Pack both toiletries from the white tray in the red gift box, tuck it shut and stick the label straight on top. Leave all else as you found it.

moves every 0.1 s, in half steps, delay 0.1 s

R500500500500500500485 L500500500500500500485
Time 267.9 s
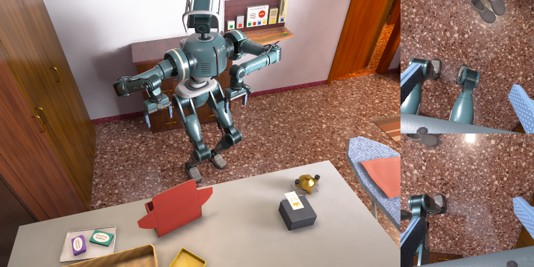C541 R440710515500600501417501445110e390687560 L536721552500600500416500445110e591670604

R504500499498500498500 L505504505501494506500
R510498499495498497500 L510510513504486514500
R518496497493498495500 L516514524510474525500
R523496495493498493500 L519516532513464535500
R529496494491498491500 L518514538514456540500
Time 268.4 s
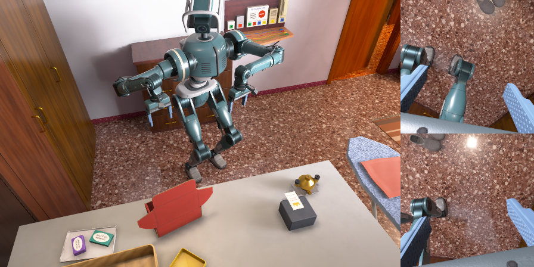C541 R443710515503600497417501444095e390687560 L539723555487599504425493434095e596674607

R532494495488496490500 L516508540516450544500
R532492495488496490500 L511498537518448544500
R532492495490496489500 L511492533518448544500
R534492495491496491500 L508486527520446544500
R534492495491496491500 L507480521520446544500
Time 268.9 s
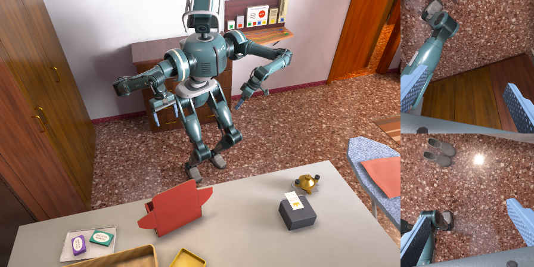C541 R452708513513598488420503441095e390686560 L542723565445583502473484405095e614688626

R532492495491496491500 L508472515522448543500
R532492497491496491500 L510468511522448543500
R532490497491494491500 L513464504522448541500e528516569
R532490497491494491500 L516460500522448541500
R530490498493496491500 L520458495524448543500
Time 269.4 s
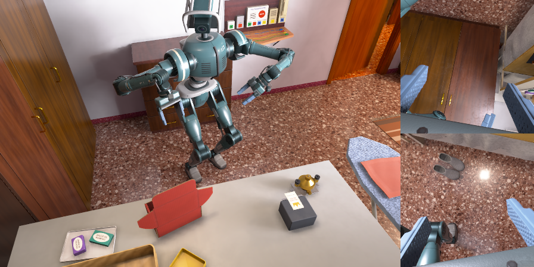C541 R460706512520596481422504437095e391685559 L545715567422561485519501402095e621693640

R530490498493496493500 L525456492524448543500
R532488497493496493500 L531454490522450543500
R532488499493496491500 L535452487522450543500
R530488500493496491500 L540454484525450545500
R530488500491494493500 L546454483525450547500
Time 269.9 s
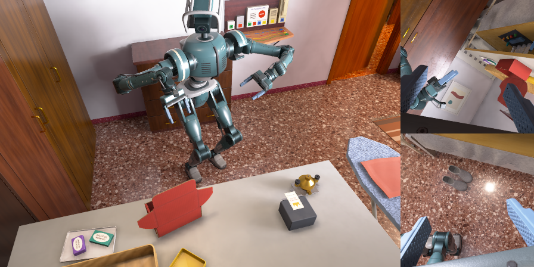C541 R468703512528593475425505434095e392682558 L552704565417535457554536424095e625696656

R530488500491494493500 L552458482525452547500
R530488500493496493500 L556460482525452547500
R530486500493496493500 L560460483525454549500
R531486502493496495500 L564462485523454549500
R531486502493494493500 L569466488523454549500
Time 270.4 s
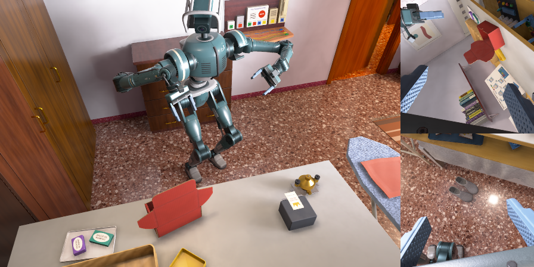C541 R476700512534589470428504431095e393678557 L567693560431515429555574462095e626694670

R531486502493494493500 L571470490521456549500
R529486502493496493500 L574474492522456551500
R529486502495496495500 L574478495522456553500
R527486502495496495500 L568482498521460549500
R525488503495496495500 L561486501519466546500
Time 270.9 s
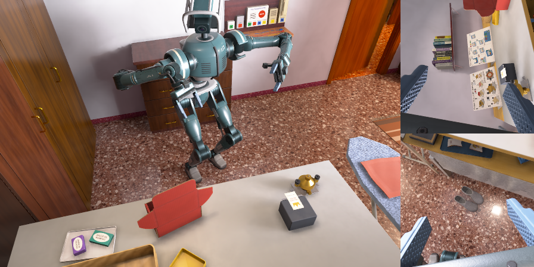C541 R484696512540585467431504428095e395674555 L586686558460506409523597496095e626686681

R523490503495496495500 L555490502516468544500
R525488503493496495500 L557494506517466546500
R527486502493496495500 L562496509517464550500e486440518
R529484504493496495500 L564500513520462554500e484444518
R529486504495496495500 L563506515520462556500
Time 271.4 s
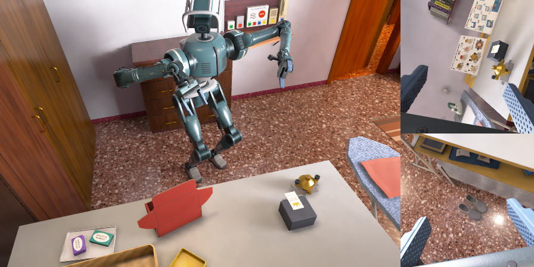C541 R491692513546581463434503425095e397669554 L603684560489511401474595514095e622666688

R527486504495496495500 L553504519518462556500e482452517
R527486504495496495500 L545508520518464556500e484464514
R527486504493496495500 L540508523518466556500e488478516
R529486504493494495500 L534508525520466558500e492488515
R529486504493494495500e513488490 L525508531521464560500e492494515
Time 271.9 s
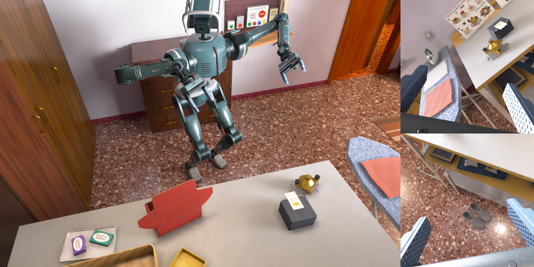C541 R497689514550577461437502423095e399665552 L614685565510526404431571512095e619659691

R529486504495496495500 L513508533521464560500e498506512
R529486504495496495500 L503506536522464557500e501514508
R529484504493496495500 L495504539525464559500e505516503
R529486504 L484496543526466555500e504510499
R527488502495498497500 L476490544525468551500e503504493
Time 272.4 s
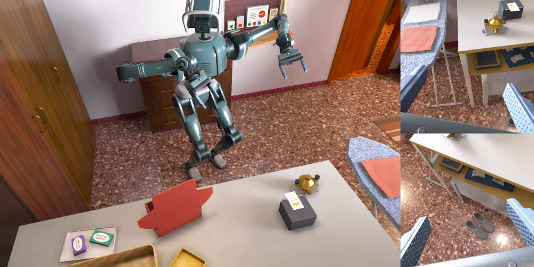C541 R506685515555573459440500420095e403660550 L615686575519556419403521491095e619661694

R522490501495498495500 L473488540522472541500e503500492
R516492502 L475486534519478532500e499490492
R510496503500498498500 L481490523513486518500
hold
L498500502
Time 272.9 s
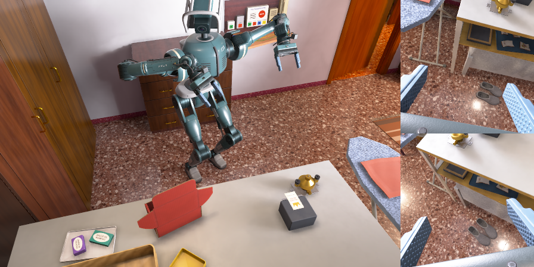C541 R510683515557571459441500419095e405658549 L610683583517570431403500476095e619660693

L500500500500500500500
hold
R500504500 L502506500
R500516498e500516500 L502518500e500514500
R500534500e500534500 L500534500e500532500
R500548500e498546500 L500546500e500544498
R500552500e498546500 L500552500e502546500
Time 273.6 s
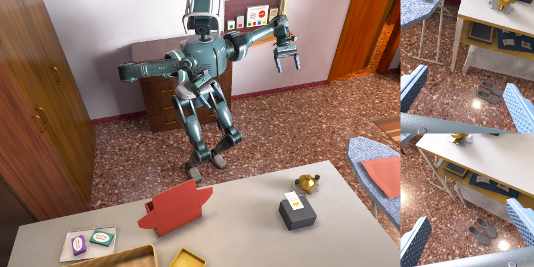C541 R510688515557571459441500419095e405664549 L610688583517571431403500476095e619665693

R500548500e498544500 L500550500e502544500
R500542500e500540500 L500542500e500540498
R500540500e500540500 L500538500e500540498
R500538500e500540500 L500536500e500538498
R500538500e500540500 L500538500e500540498
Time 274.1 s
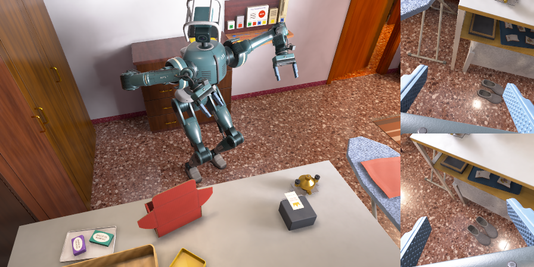C541 R510700515557571459441500419095e405675549 L610700583517570431403500476095e619676693

R500538500e500540500 L500538500e500540500
R500532500e500538502 L500534500e500536498
R500518500e502526502 L500518500e498524498
hold
hold
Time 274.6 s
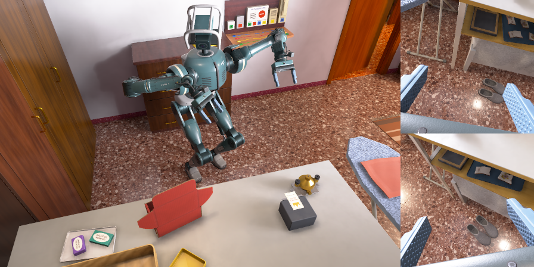C541 R510708515557571459441500419095e405682549 L610708583517571431403500476095e619684693

hold
hold
hold
B500499500
B501497499
B503493498
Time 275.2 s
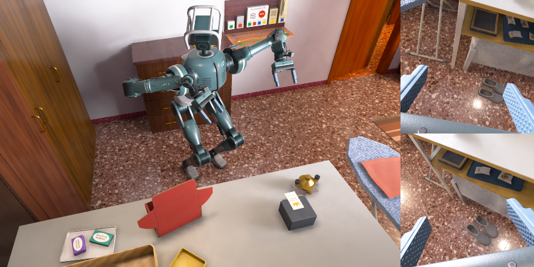C541 R509707515557571459441500419095e405682549 L610707583517570431403500476095e619684692

B504490498
B505486498
B506483497
B507480496
B508478495
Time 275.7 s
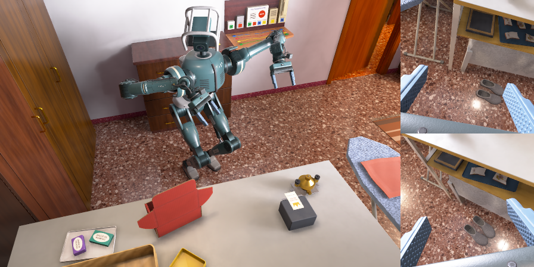C541 R504708509557571458440500420095e399682543 L605707576516570431403500477095e614684684

B509475494
B510472494
B510470494
B511468493
B512466493
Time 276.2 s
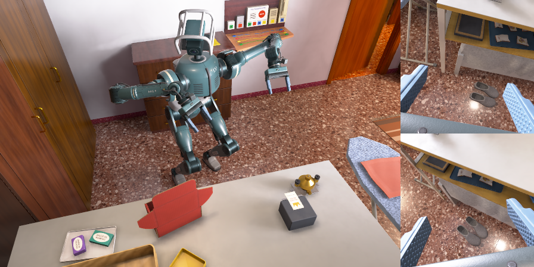C541 R493708499556571457439500421095e390682536 L596707563515571431402500479095e608684673

B513463492
B513462492
B514461492
B514461492
B514460492
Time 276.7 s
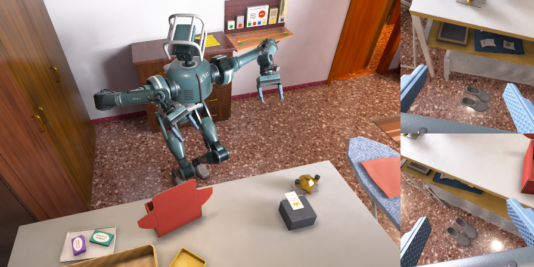C541 R475708481555571455436500423095e372682520 L580707542513570430402500482095e594684649

B514459491
B514459491
B515459491
B515459492
B514460492
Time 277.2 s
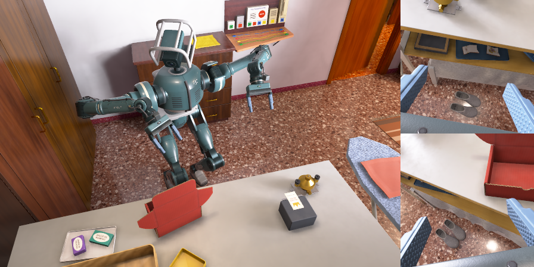C541 R456708464553571454434500425095e354682505 L563707522511570430401500485095e580684628

B513461492
B513462492
B513463492
B512465492
B511468493
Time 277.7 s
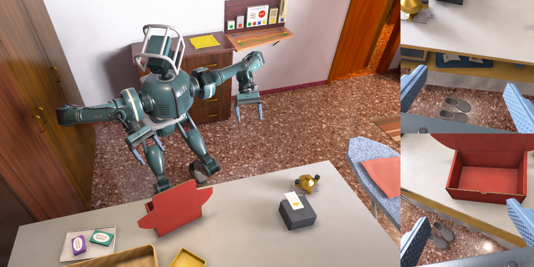C541 R440708449552571452432500427095e340682495 L548707505509571430401500488095e569684612

B511469494
B510472494
B509474495
B508477495
B508480496
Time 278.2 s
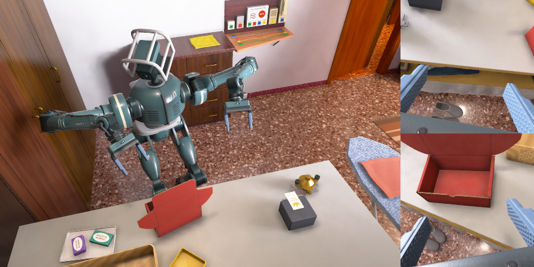C541 R424708436551571451430500428095e325682484 L533707489507571429401500490095e557684595

B507483496
B505486497
B503489498
B502492498
B502496499
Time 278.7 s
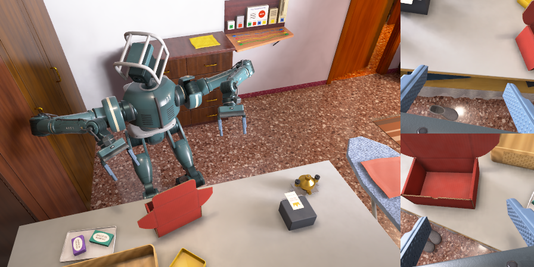C541 R417708431550571450429501429095e318682480 L526707482506571429400500491095e552684589

hold
hold
hold
hold
hold
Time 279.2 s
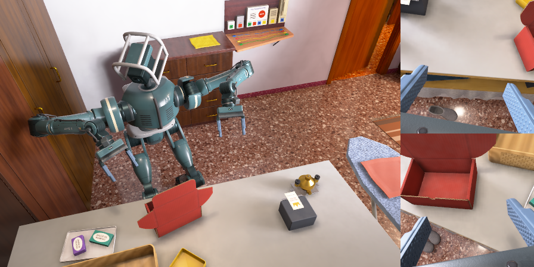C541 R416708430550571450429500429095e318682480 L526707481506571429400500491095e552684588

hold
R497500497
R489498491500502500500
R478496482498506501500
R467494474498508501500e489504512
R457492469499510502500e486504515
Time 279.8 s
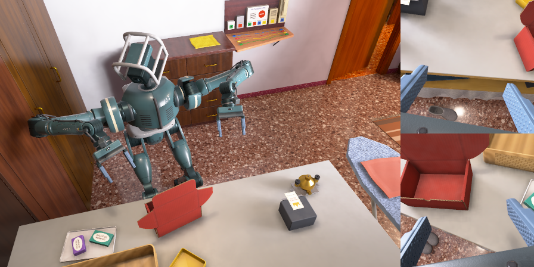C541 R412707427548571448427500432095e317683481 L526707481506570429400500491095e552684588

R449492463497510503500e484508517
R440494460497512503500e482516518
R428496457499514502500e479518521
R419498454501516502500e479520521
R415504455501514502500e481528518
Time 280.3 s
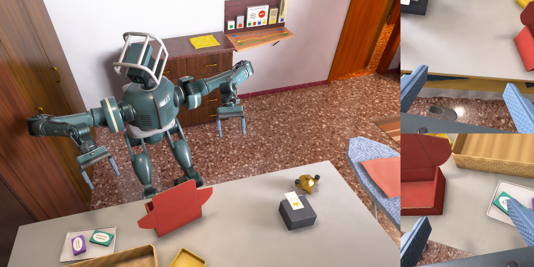C541 R395706416541571442420497440095e312687486 L526707481506570429400500491095e551684588

R409510457503514503500e479534519
R408516459505514503500e480540517
R409524463507512502500e483542513
R412536464509510501500e486546510
R419544468511506501500e491550505
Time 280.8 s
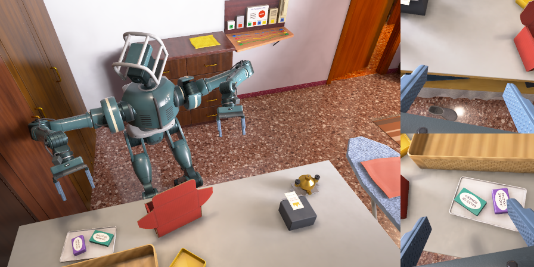C541 R372711406534574442414499449095e307698490 L526707481506570429400500491095e552684588

R431552471513504500500e494550502
R442560476515500500500e500550494 Le500500500
R456568478515496500500e507550488
R470572478515490500500e513554479
R485576479517486501500
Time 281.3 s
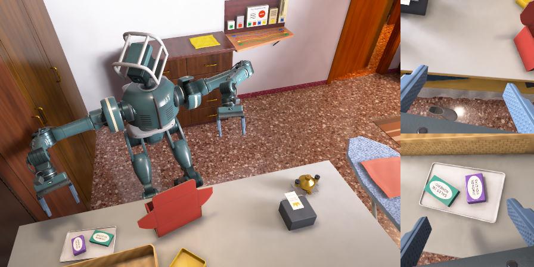C541 R359725400535580451415505448095e307709489 L526707481506570429400500491095e552684588

R501568483516482504500e526544467
R516562485514478504500e530534462
R529558485512476505500e534530460
R537550484512472505500e537518457
R544542487511472507500e541514456
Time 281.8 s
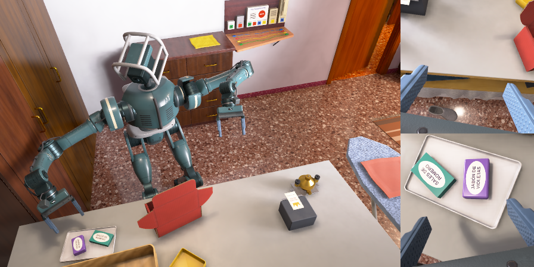C541 R363743395541587471428511432095e316720478 L526707481506570429400500491095e552684588

R546532488509470510500e544506453
R548524487505470511500e545500455
R546514488504470511500e543490457
R543506489504472513500e544482459
R537498491502474514500e539478465
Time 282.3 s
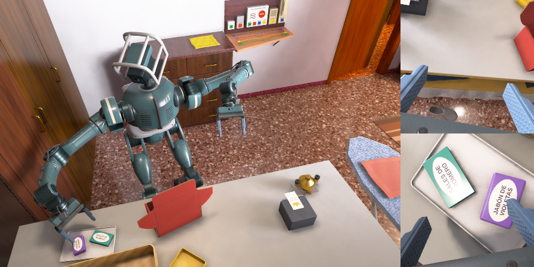C541 R375748392537592487448509415095e328719466 L526707481506570429400500491095e552684588

R533492490500476515500e537476470
R528488489500476513500e534474475
R524484490500478513500e533474477
R519482492500482513500e530474480
R515482493500486513500e526474484
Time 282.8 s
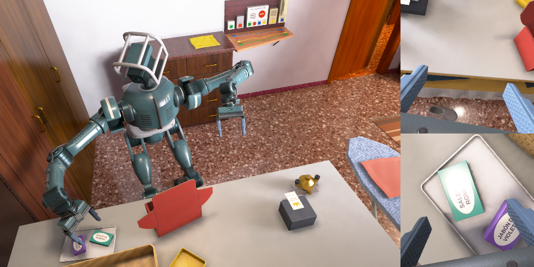C541 R382745390528596494466504406095e337713459 L526708481506571429400500491095e552684588

R510482493499488511500e522480489
R506486494499490509500e516480491
R505488496498492507500
R503490497497494505500
hold
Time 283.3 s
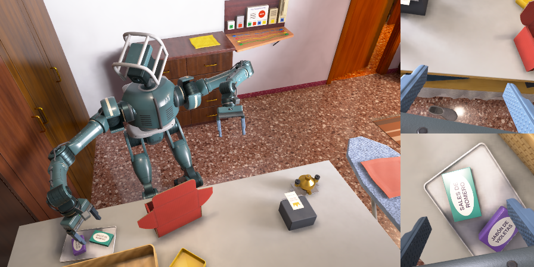C541 R384741389521598495473501404095e341708457 L526707481506570429400500491095e552684588

hold
R502502501500500500497
R509514501
R517528501
R525544501501500502497
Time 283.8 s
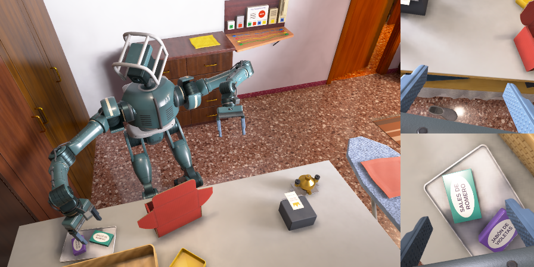C541 R385743389521598495474500403092e341709457 L526707481506570429400500491095e552684588

R530552501
R523552501501500502497
R511544501
R504538501500500500497
R500534500
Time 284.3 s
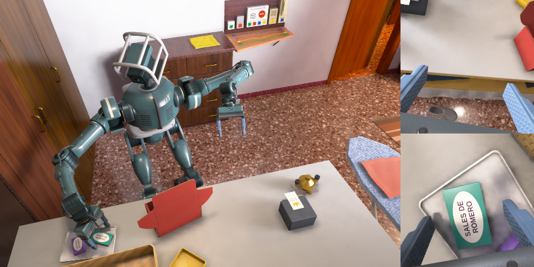C541 R391756389519598495474500403083e343714456 L526707481506570429400500491095e552684588

R500522500500500500497
hold
R499508498500500500497
hold
R498508499498500501497
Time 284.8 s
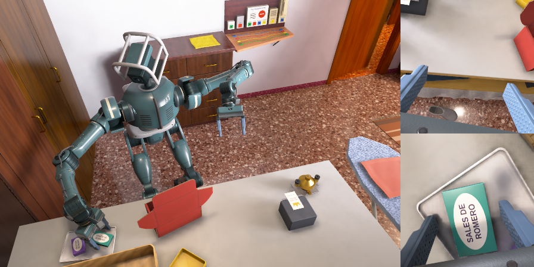C541 R391758389520598496474501403077e343715456 L526707481506570429400500491095e552684588

hold
R498508499499500502497
hold
R499508498498500501497
R498508499498500501500
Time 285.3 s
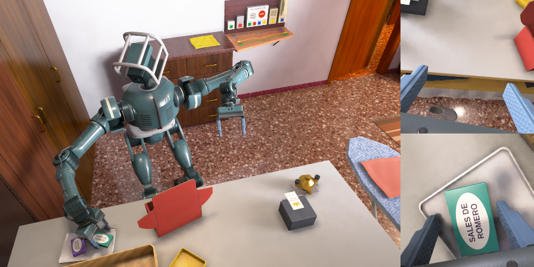C541 R391758389520598496474501403068e343715456 L526707481506570429400500491095e552684588

R498508499498500501497
hold
R499508498499500502497
hold
R499508498498500501497
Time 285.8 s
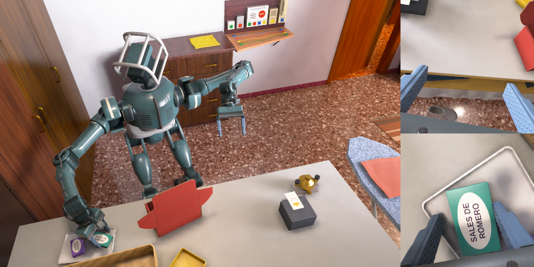C541 R391758389520598496474501403063e343715456 L526707481506570429400500491095e552684588

R499508498498500501500
R497508497498500501497
hold
R498508499498500501497
hold
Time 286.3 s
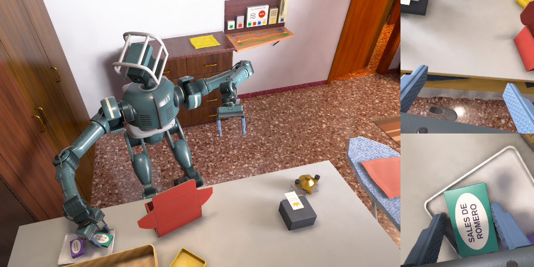C541 R391758389520598496474501403054e343715456 L526707481506570429400500491095e552684588

R499508498499500502497
hold
R498508499499500502497
hold
hold
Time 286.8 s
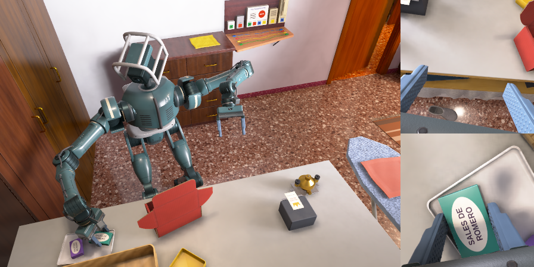C541 R391758389520598496474501403050e343715456 L526707481506570429400500491095e552684588

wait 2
R499480498
R502452499498502501500e503476495
R523426506498512499500e505464494
R540420515498524501500e512466492
R557436522500532500500
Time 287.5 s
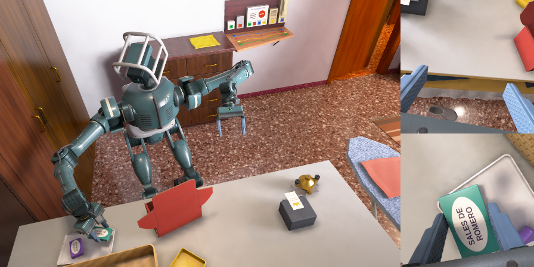C541 R395746390519598493466500406050e344710455 L526708481506571429400500491095e552684588

R564452524500536500500
R566464526500538500500
R571466526500538500500
R582468529500538500500
R590474533500536500500
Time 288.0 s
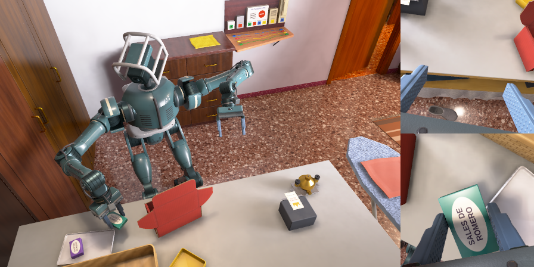C541 R411736396516598488440499420050e350707453 L526707481506570429400500491095e552684588

R599484537499532498500
R603492537499528498500e567488486
R604498539502524499500
R603498537502522499500
R606500539500522500500
